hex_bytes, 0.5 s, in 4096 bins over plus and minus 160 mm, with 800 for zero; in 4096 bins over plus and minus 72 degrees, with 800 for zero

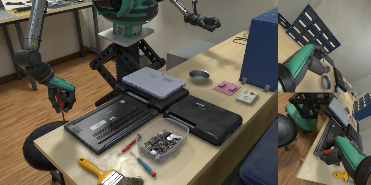R -281 495 728, -7 98 -19, 74 18 65, 9, tips 16 33 124, 25 58 125, 7 56 125, -10 43 56, -22 42 51. L 365 377 1314, -19 2 -98, -98 3 20, 42, tips 15 -18 124, 23 -75 126, 6 -75 125, -10 -40 66, -21 -39 60. Base. Camera 584, -1 51 86, 100 2 0

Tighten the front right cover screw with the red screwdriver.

7E87F68058668C6C1EFE78008008008008008007F58138078008008008008008008008008008008008008FE800800800800800800800800800800800800800800800800800800
